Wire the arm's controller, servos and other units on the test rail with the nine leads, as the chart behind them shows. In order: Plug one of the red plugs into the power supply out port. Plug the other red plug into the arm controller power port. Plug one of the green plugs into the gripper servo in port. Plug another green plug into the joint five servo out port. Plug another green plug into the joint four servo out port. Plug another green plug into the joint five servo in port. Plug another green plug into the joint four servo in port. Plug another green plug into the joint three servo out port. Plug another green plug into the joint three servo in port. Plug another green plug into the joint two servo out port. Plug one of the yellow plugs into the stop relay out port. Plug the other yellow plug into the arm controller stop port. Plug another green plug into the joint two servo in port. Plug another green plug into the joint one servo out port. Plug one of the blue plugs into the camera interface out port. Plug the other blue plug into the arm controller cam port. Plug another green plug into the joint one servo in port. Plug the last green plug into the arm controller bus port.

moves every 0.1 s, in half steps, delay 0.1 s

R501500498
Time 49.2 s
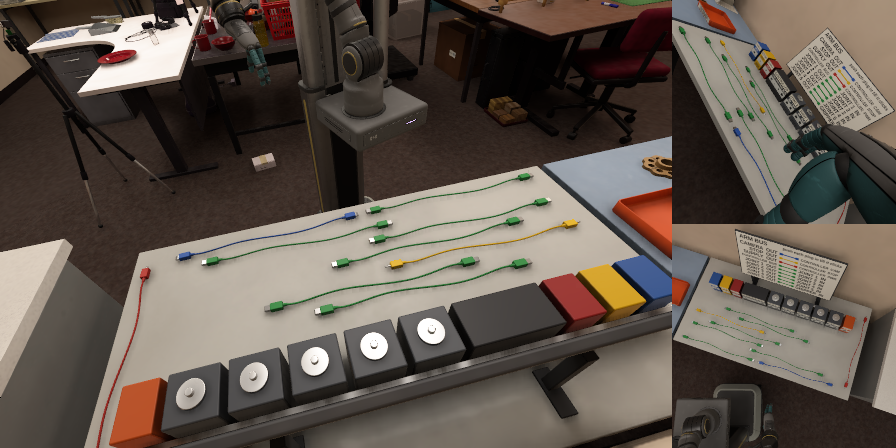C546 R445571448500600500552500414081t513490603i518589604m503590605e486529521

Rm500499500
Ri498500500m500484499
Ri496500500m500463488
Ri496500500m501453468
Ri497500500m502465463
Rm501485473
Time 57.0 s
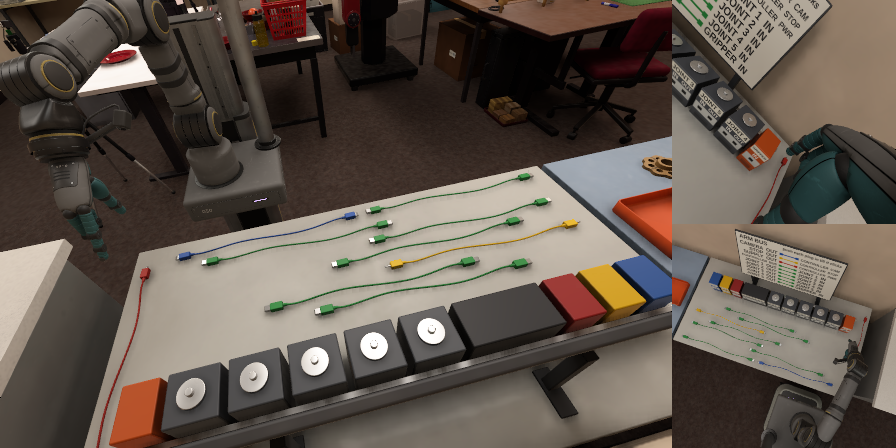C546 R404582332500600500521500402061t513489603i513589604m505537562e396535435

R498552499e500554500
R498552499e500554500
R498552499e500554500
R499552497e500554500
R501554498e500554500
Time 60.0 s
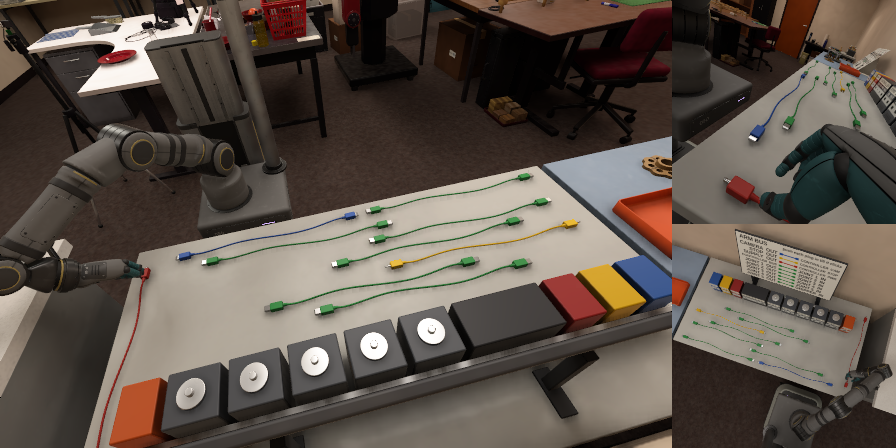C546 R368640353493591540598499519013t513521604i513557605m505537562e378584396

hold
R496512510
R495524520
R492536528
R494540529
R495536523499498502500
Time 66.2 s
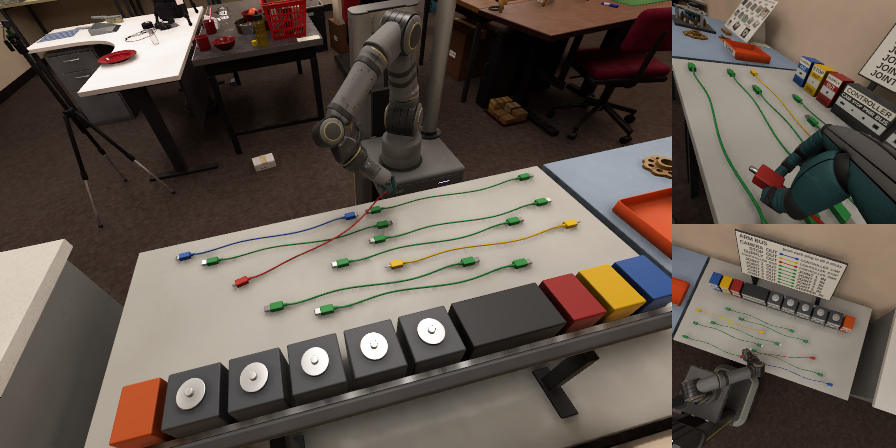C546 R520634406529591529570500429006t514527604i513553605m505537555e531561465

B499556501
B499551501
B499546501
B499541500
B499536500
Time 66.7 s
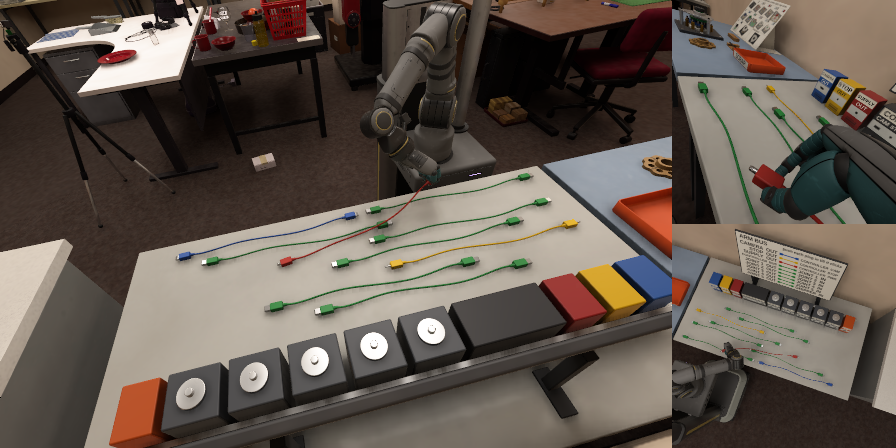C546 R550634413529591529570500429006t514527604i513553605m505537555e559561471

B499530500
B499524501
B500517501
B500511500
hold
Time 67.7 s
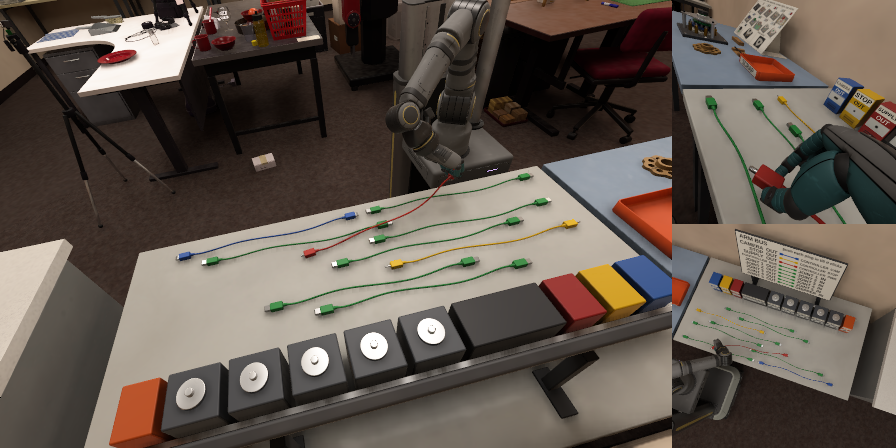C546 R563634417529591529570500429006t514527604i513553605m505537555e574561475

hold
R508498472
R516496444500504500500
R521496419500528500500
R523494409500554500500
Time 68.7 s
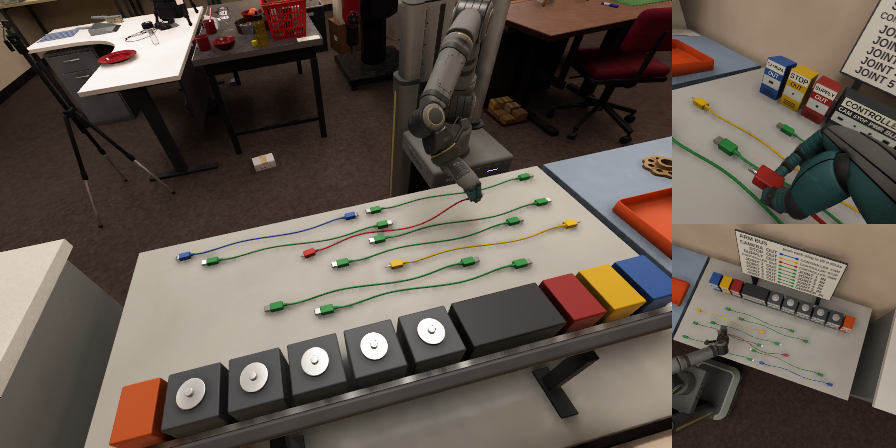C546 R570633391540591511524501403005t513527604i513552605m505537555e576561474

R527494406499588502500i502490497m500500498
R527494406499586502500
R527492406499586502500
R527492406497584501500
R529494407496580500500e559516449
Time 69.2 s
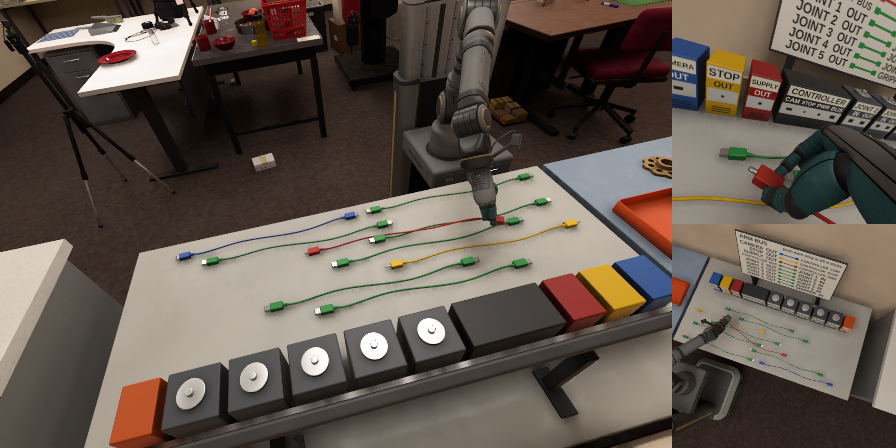C546 R576632372538592488462503407005t514527604i514552605m506537553e581561475

R530498406494580501500e586530433
R529504403496584502500
R527512406497586505500
R526522408497588505500
R524530423497578505500
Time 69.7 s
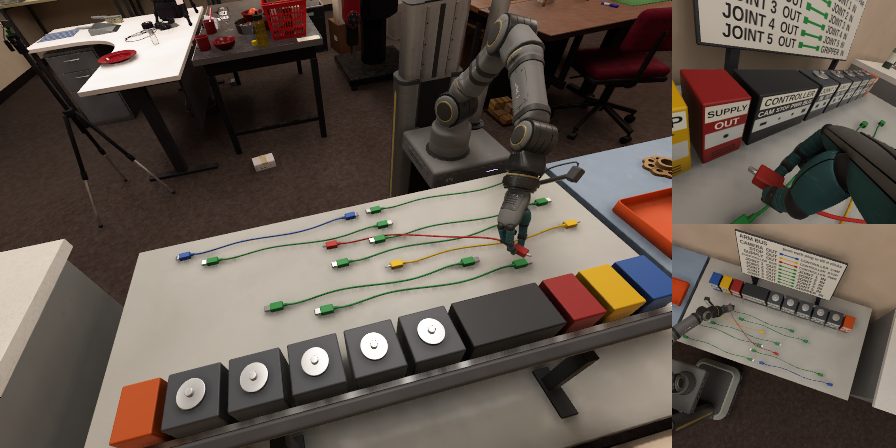C546 R581633352524592468417503444005t514527604i514552605m506537553e597568460

R519536439498566503500
R513530459496544502500
R507520474497524501500
R504508486
Rt501507498i500492497
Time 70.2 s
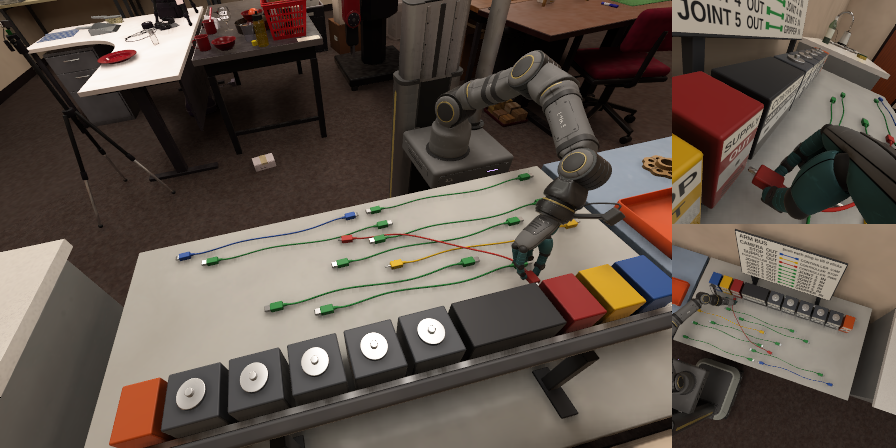C546 R584639341509591460402501478005t514527604i514552605m506537553e610586445

Rt501503499i500496499
Rm500500502
hold
Rm500500502
Rt500504499m500500502
hold
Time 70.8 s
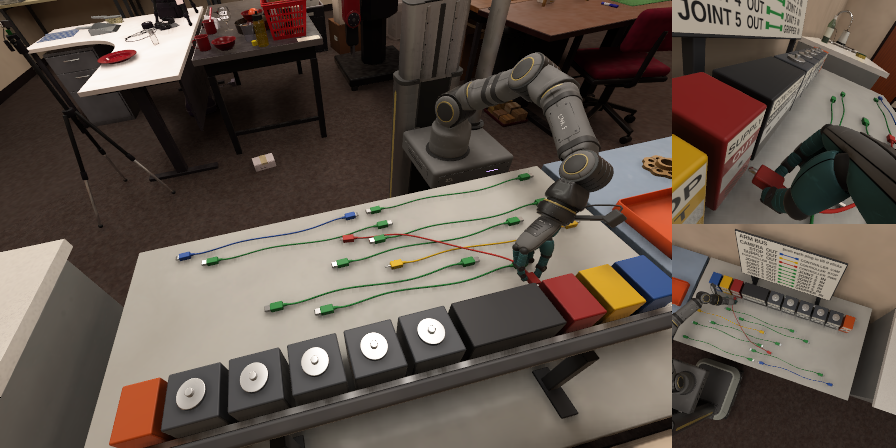C546 R584639340509591460402501479006t514527604i513553605m506537555e610587444

R499498494504500500500
R500496488511500502500
R502498485513500501500
R503498488
R502500489
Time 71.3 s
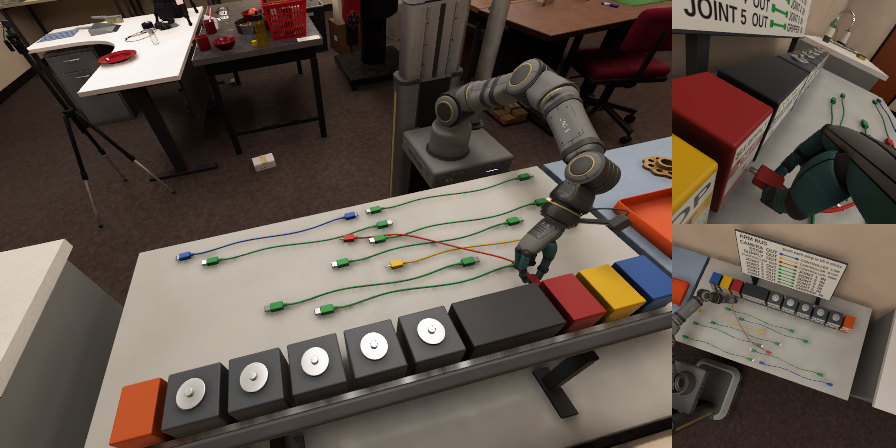C546 R584639339508593465402501479006t514527604i513553605m506537556e609589442

R501498491
R501500491
R500498493
hold
R500500496t502505499i501495498
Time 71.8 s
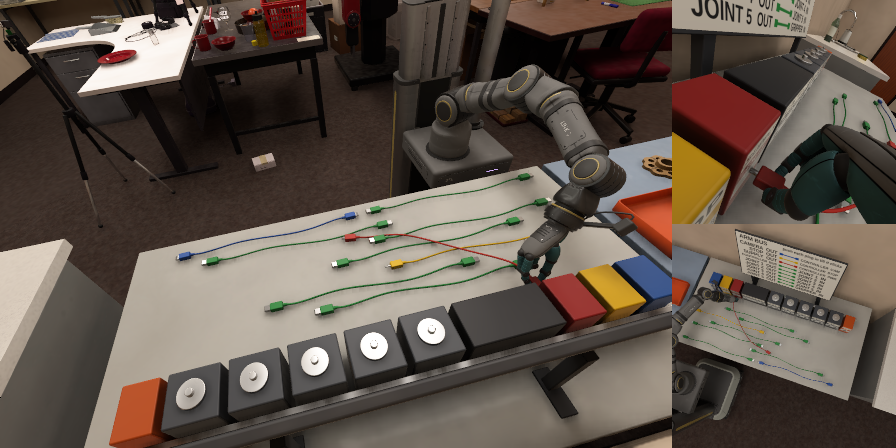C546 R585639337509594466402501479006t513527604i513553605m506537556e607591439

Rt502506499i501494498
Rt503507499i501493498m500500499
Rt503508498i501492498m500500498
Rt503509497i501491497
Rt504515495i503485495
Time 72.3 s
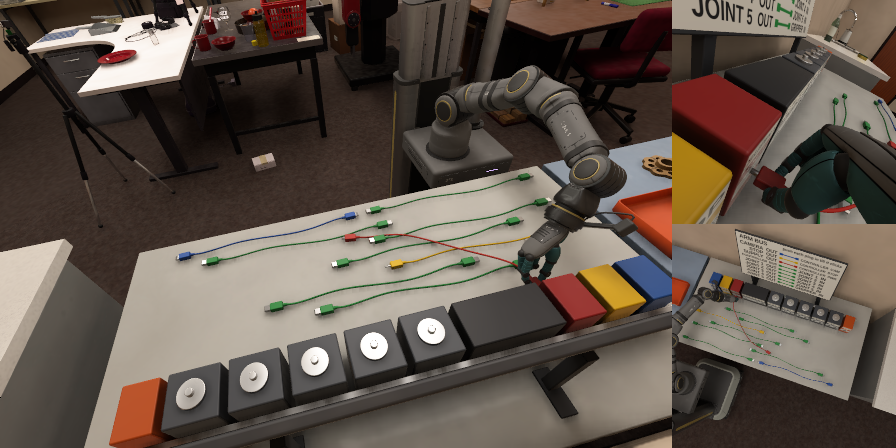C546 R585639337509594466402501479005t513527604i513552605m506537555e607592439

Rt505526489i505475488
Rt506533482i507468481
R503500495500502500500m500500499
R505500491499504502500t506533482
R506500490499506502500i507468481
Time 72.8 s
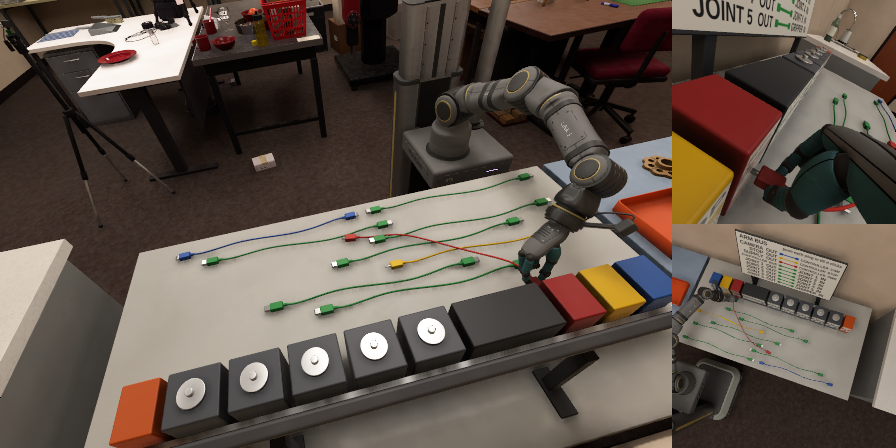C546 R585639337508594466402501479003t513529604i513552605m506537553e607592439

R507500488499508502500
R508500486500508500500
R509502485500506500500
R510502483498504499500
R511504481
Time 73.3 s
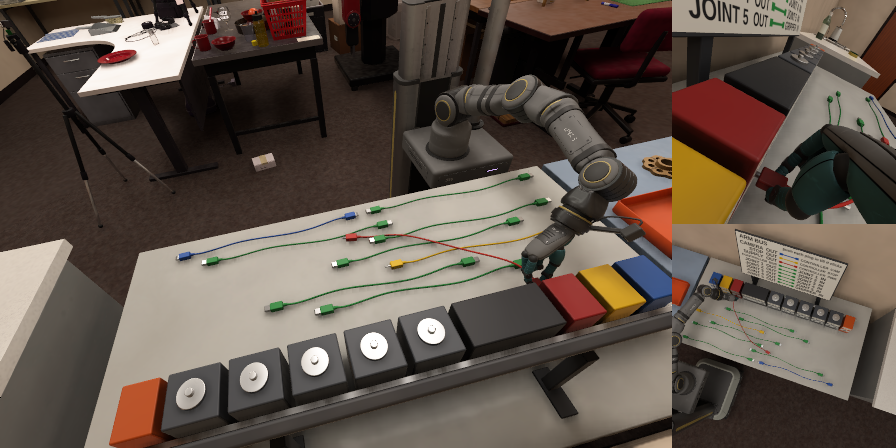C546 R585639335506594466401500485003t510529604i513552605m506537553e606596436

R511504481
R509502485
Rt510531483i507468482
R508502486t508532482
hold
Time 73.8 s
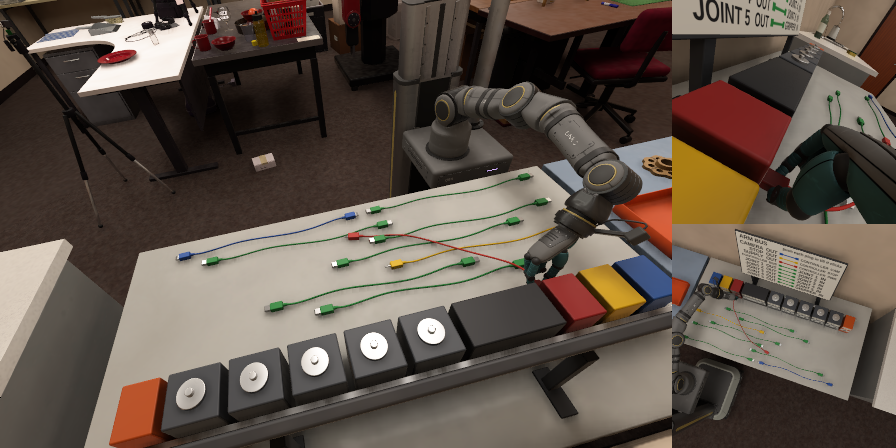C546 R586639334505594466401501486002t509530603i513553605m506537553e605599434

hold
hold
R500502496t508528486i506469484
R495498504500498500500t504514495i503485495
R493486515502494501500t501500500i500501500
R495472527508486502500t500499500
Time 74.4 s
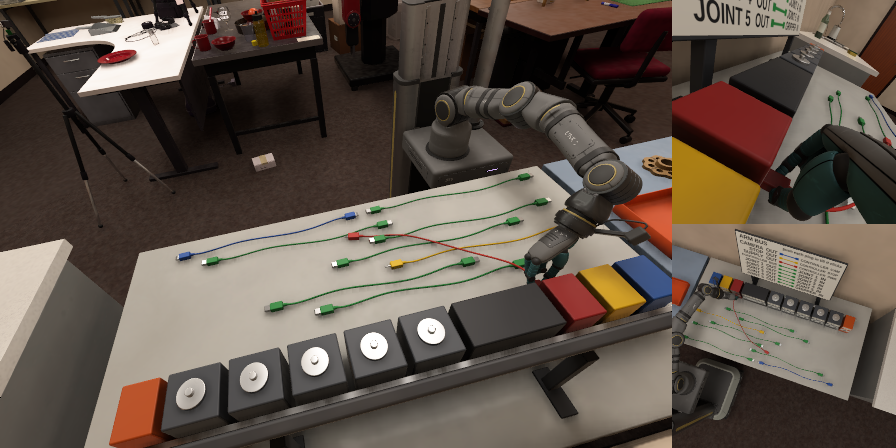C546 R586639334506594465401501486003t508530603i513553605m506537553e605599434

R500462542517470506500t499499500i499501500
R507462554528452508500t499499499i500501499
R514472558537440513500t500494500i500504500m500500502
R521482557539434517500t502492501i500505500m500500503
R527488559537434520500t504493501i500503500m500499506
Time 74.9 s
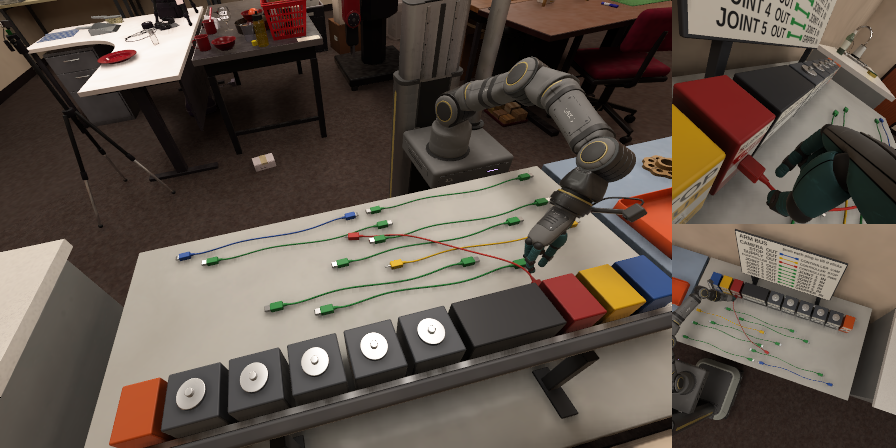C546 R587633342508598480407500463007t508527603i513556605m506537553e607586443

R531492561535434524500i500501500m500499506
R532494562533434527500m500500505
R533498560531434530500m500500503
R534500559527434533500
R535500561523434535500t501500500
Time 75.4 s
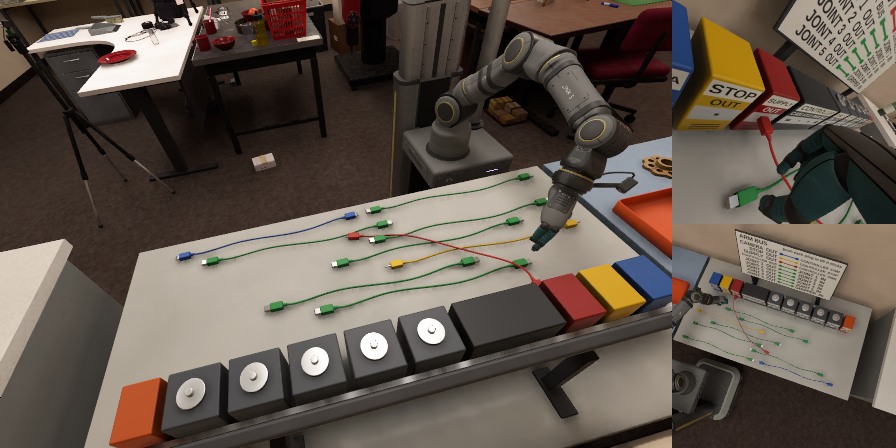C546 R592631355495600504431499427015t512520604i513559605m506536561e606576453

R537500562520434536500m500500501
R536500564516434538500
R536502564513434541500
R533502560509438539500
R523502542507456528500
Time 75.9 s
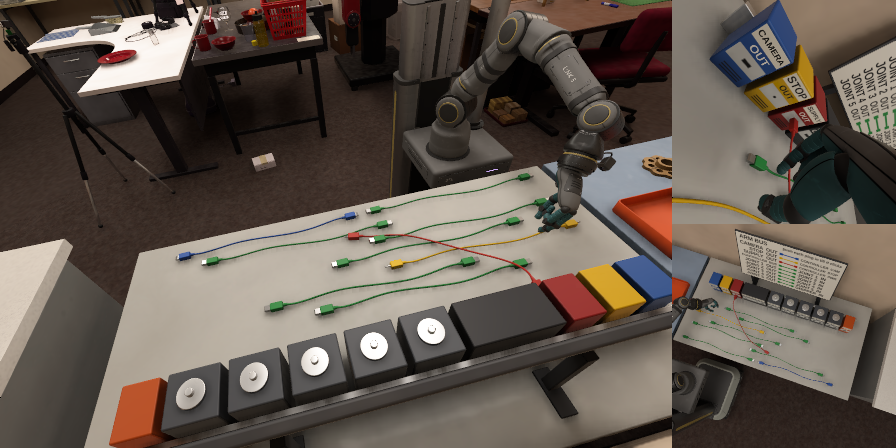C546 R599631369462592508479499402015t513520604i513559605m506536562e605568467

R512502522503476514500
hold
R500500500
hold
hold
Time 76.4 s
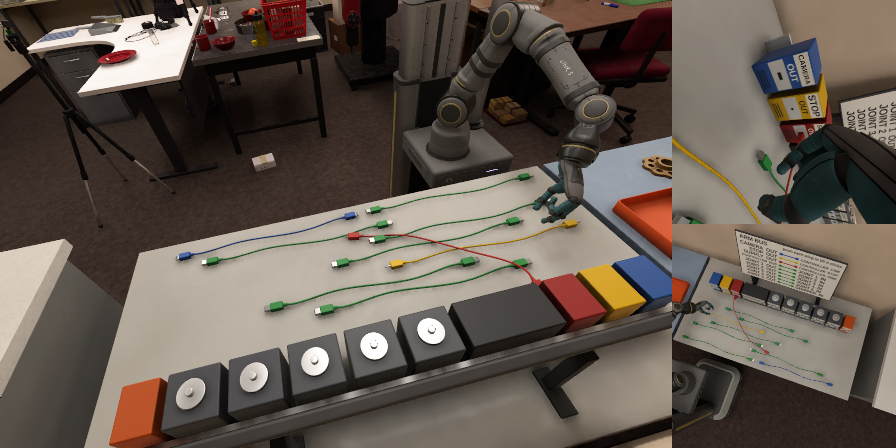C546 R602631375450587501499500400015t513520604i513559605m506536562e602565472

hold
hold
R497498498
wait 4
B499495500
B496487500
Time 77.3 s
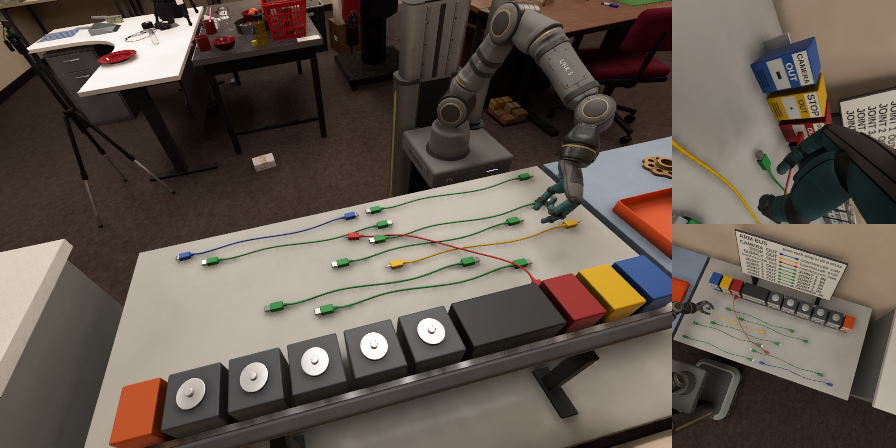C546 R602631375450587501499500400015t513520604i513559605m506536562e602565472

B493478500
B490469500
B488460500
B485452500
B483445500
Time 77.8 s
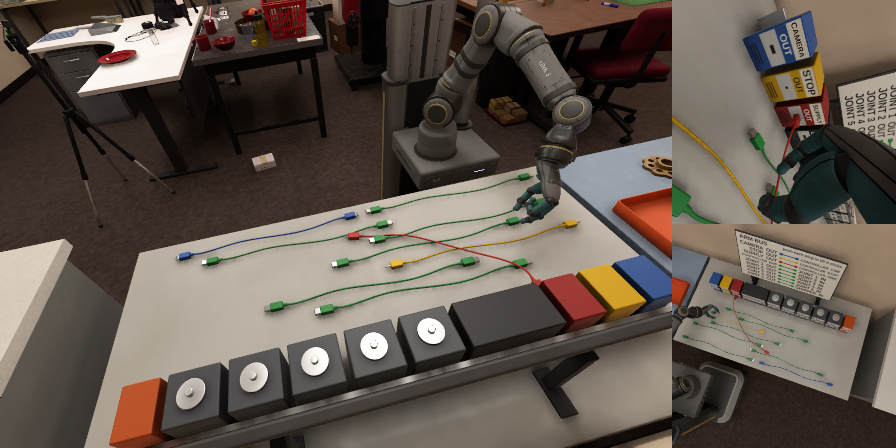C546 R588631375450587501498500400015t513520604i513559605m506536562e589565473

B481440500
B480436500
B480433500
B479432500
B479432500
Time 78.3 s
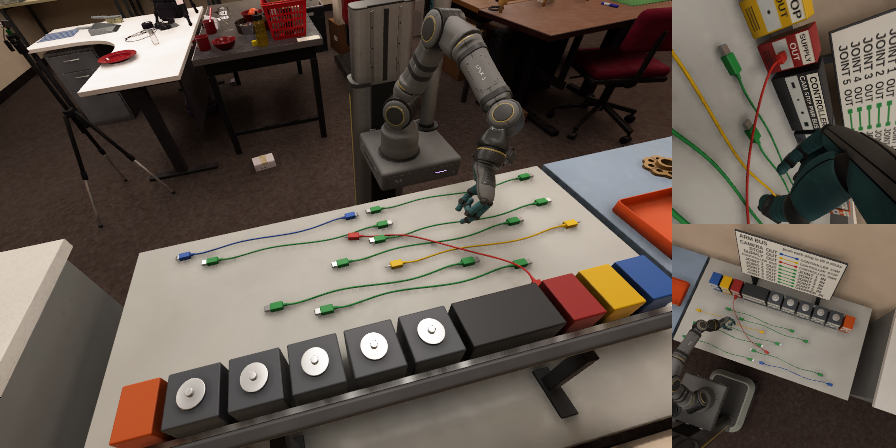C546 R555631378450587501498500400015t513520604i513559605m506536562e556565475

B479433500
B481435500
B482439500
B483445500
B485452500
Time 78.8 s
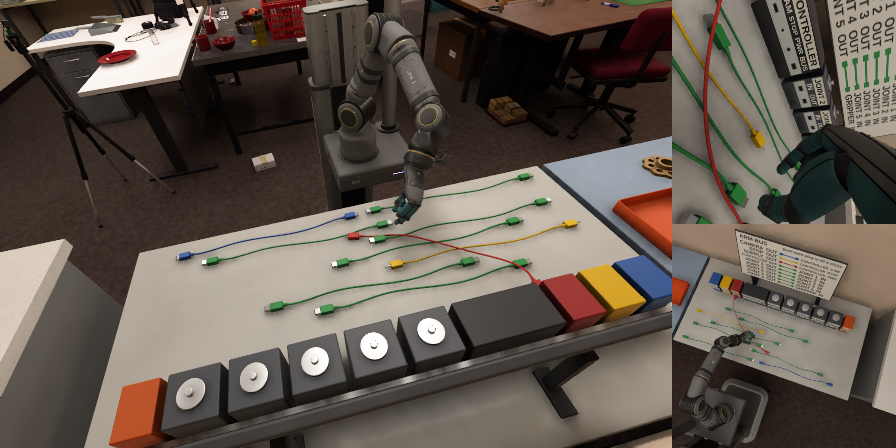C546 R523631380450587501498500400015t513520604i513559605m506536562e520565478

B487459501
B490467501
B493476500
B496486500
hold
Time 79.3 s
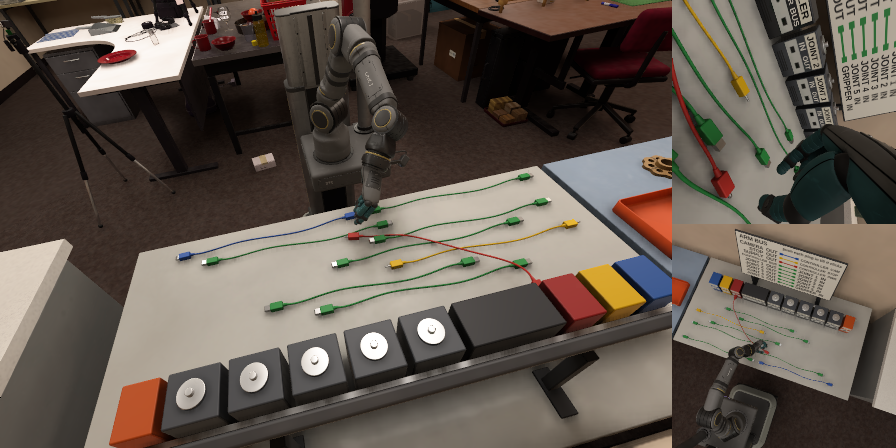C546 R498631382451587501499500400015t513520604i513559605m506536562e499565479

hold
hold
hold
R500524500
R503550499
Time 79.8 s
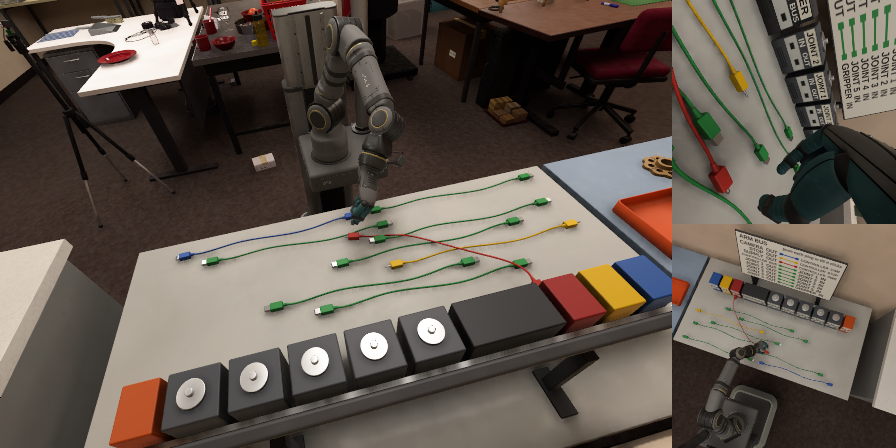C546 R497631382450587501499500400015t513520604i513559605m506536562e498565479

R503574499500502500500
R503580499
R503572499
R503556499
R502534501500500500500
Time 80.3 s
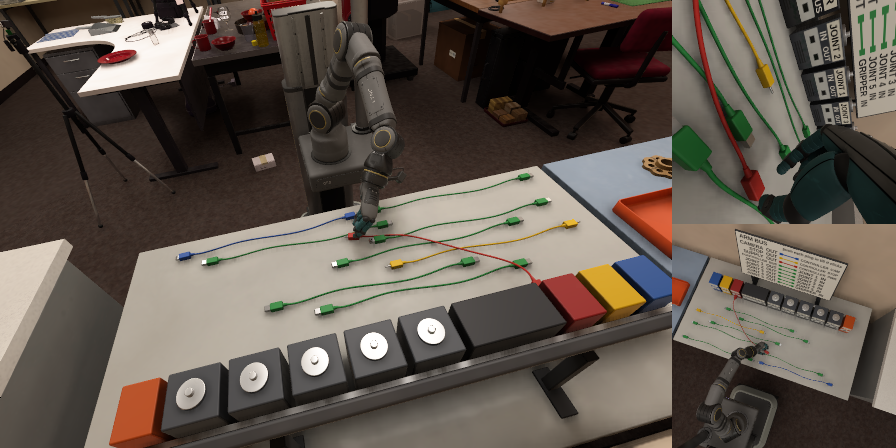C546 R498644382450587501498500400015t513520604i513559605m506536562e504568476

hold
hold
R498500499
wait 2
R498500499t500504500i500496500
R498502499
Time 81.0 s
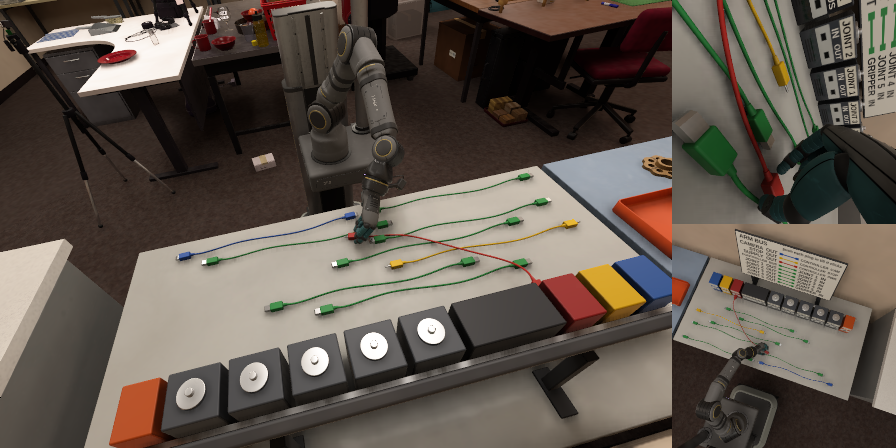C546 R499649382450587501498500400015t513520604i513559605m506536562e506569475

Ri500496500
R499502497t500503500i500496500
Rt500503500i500496500
R498498499t500503500i500496500
R498482499500494500500t500504500i500496500
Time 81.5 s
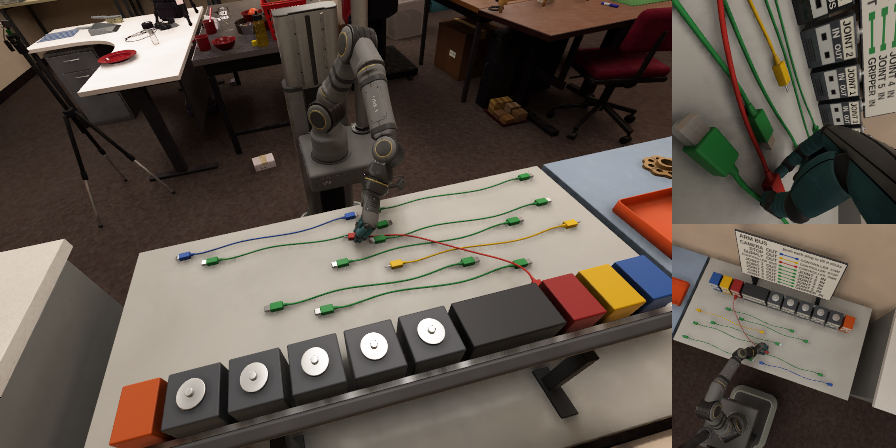C546 R499649382450587501498500400008t512524604i513553605m506536562e506569475

R500462500500486500500t501500500i500499500
R504442500500466500500t501504499i501495499m500500499
R512430500500448500500t501509498i501491497m500500498
R527430498500434500500t501511497i502489496m500500497
R541436495500430500500
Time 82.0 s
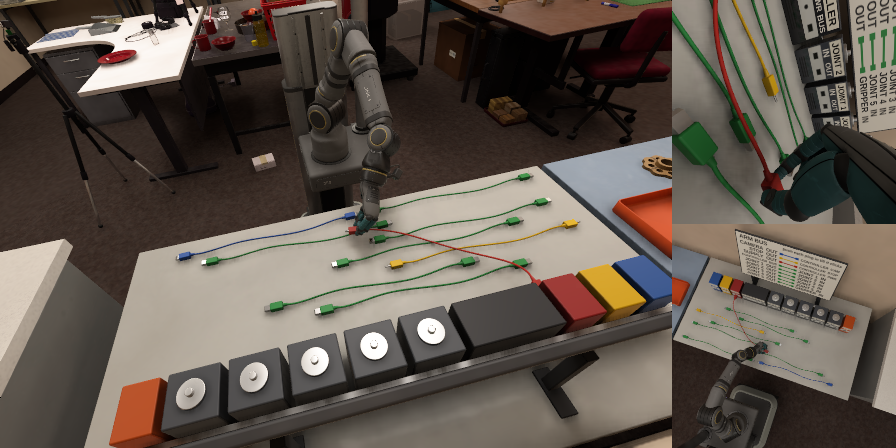C546 R499641382451587494514500401006t513525604i513551605m506536561e499565479

R555450491500428500500t501511497i502489497m500500497
R564466488500428500500
R567480487498426499500m500500497
R561488488498430499500
R540494492498450499500
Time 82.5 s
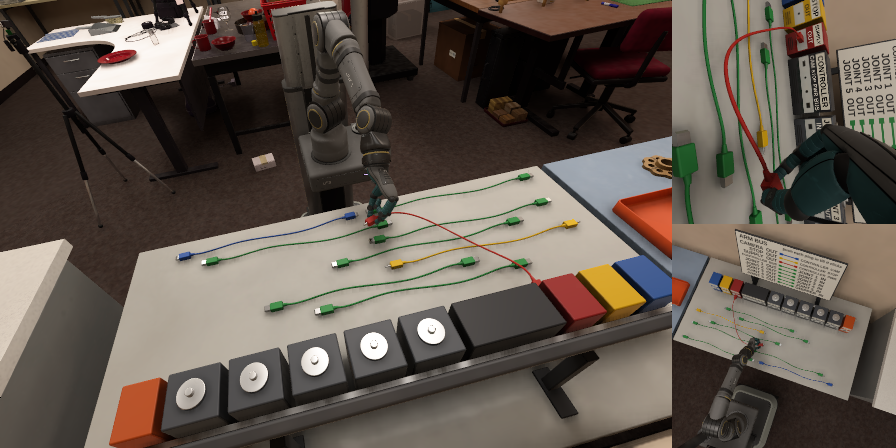C546 R511632379460587470561501421005t513526604i514550606m506536557e489562482

R520496494m500500497
hold
hold
hold
Rm500501499
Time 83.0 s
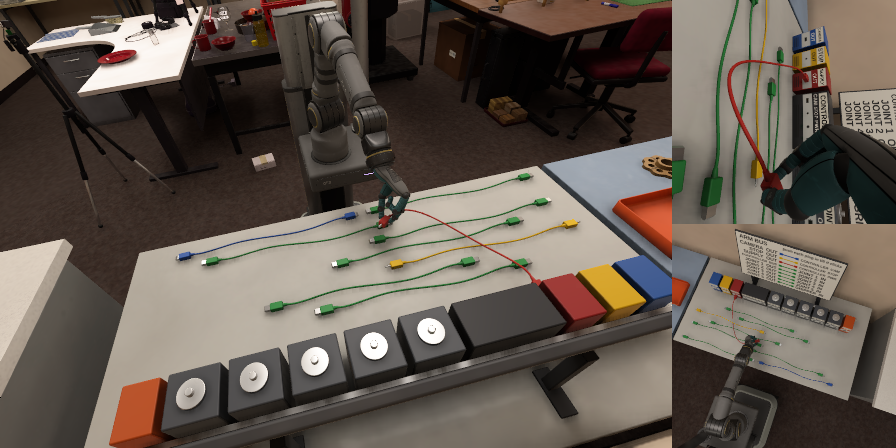C546 R517631378468586461577500436005t513526604i514550606m506536554e487562481

R500500500 B504500500
B515502500
B531504501
B545506501
B554507501
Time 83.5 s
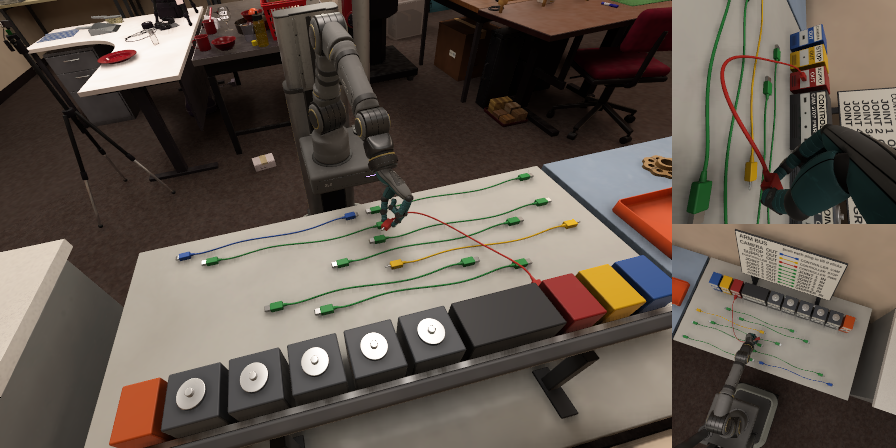C546 R519630373468586461577500436006t513526604i514550606m506537553e489562475

B556507501
B551506501
B541505500
B526503500
hold
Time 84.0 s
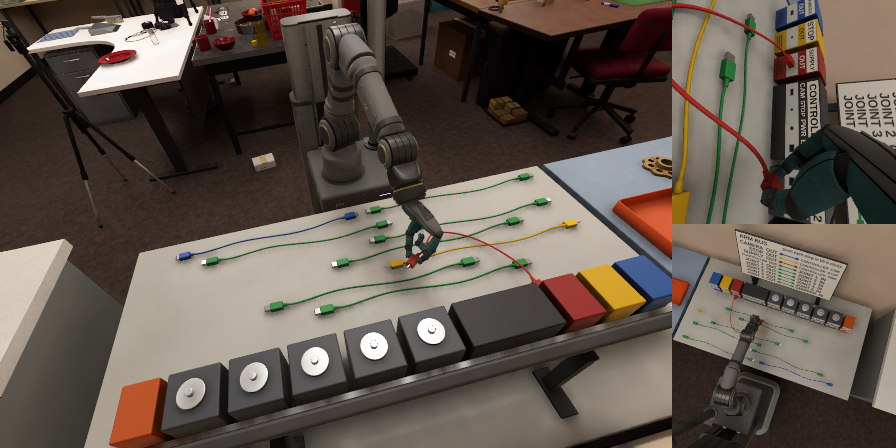C546 R529631347468587462577500436006t513526604i514550606m506537553e498562450

hold
hold
hold
hold
R503500499500496500500
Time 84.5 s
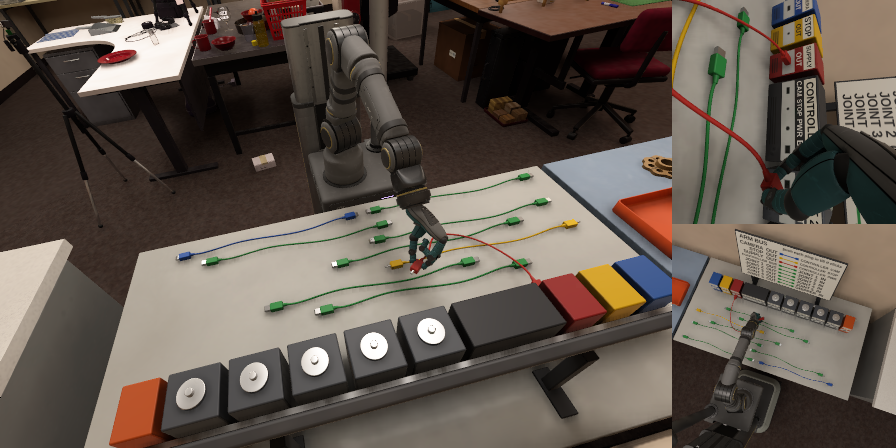C546 R529631345468587461577500436006t513526604i514550606m506537553e499562448

R522500495500474500500
R542500488502448501500
R562502479502426501500
R574504471500416500500
R573516461499412497500
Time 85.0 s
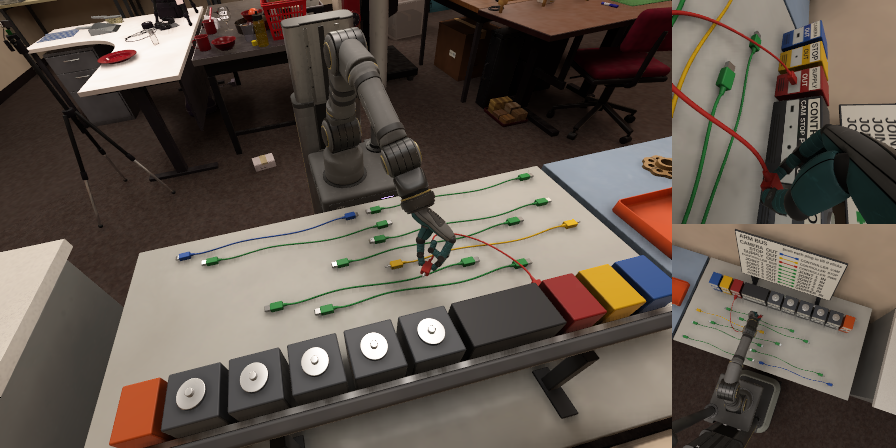C546 R534631344474587457587501450006t513526604i514550606m506537553e498563444

R564526453498414496500
R544536452500424496500
R524538456499436497500
R511530467499458497500
R505516477
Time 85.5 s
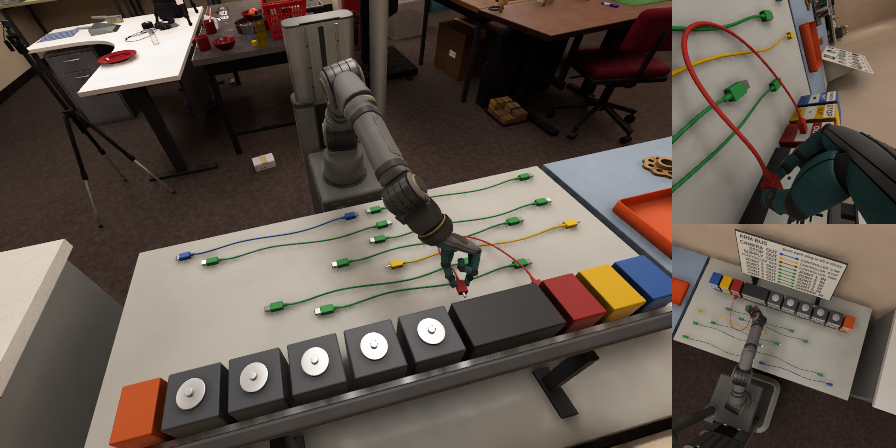C546 R548636335505587451599501512006t513526604i514550606m506537553e495574424

R501506487
hold
R499500497
hold
hold
